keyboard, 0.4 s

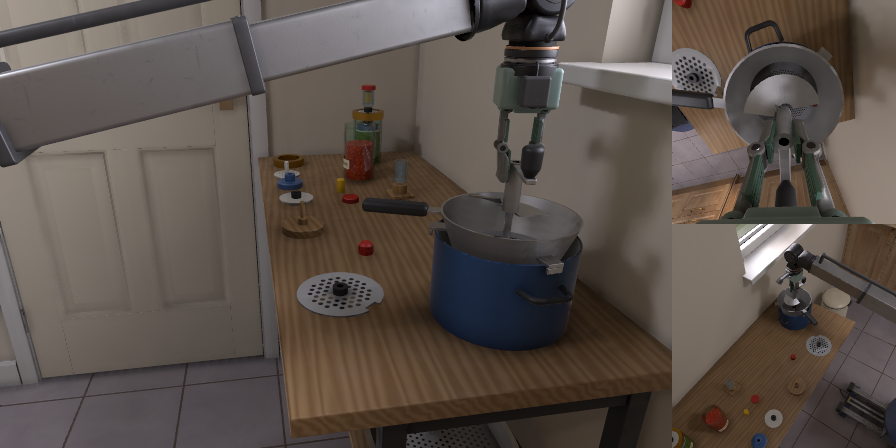R 243 193 669, 0 100 0, 100 0 -9, 20. Base. Camera 418, 0 38 93, 100 0 0

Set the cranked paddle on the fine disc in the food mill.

> f35 x20
